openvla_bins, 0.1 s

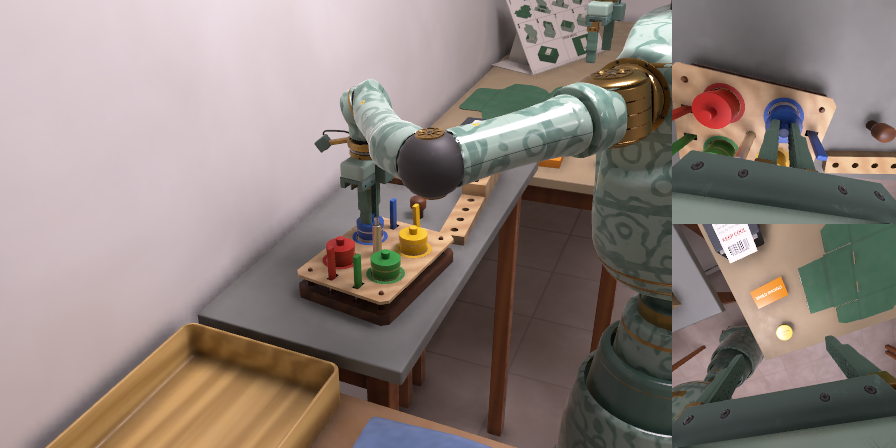R 626 -412 1713, 6 88 48, 57 -42 71, 110. L 62 -17 1318, 5 88 47, 57 -42 71, 14. Base. Camera 705, -5 -88 -47

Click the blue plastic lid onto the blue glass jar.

128 128 128 128 128 128 255 128 130 129 128 128 128 15 128 128 128
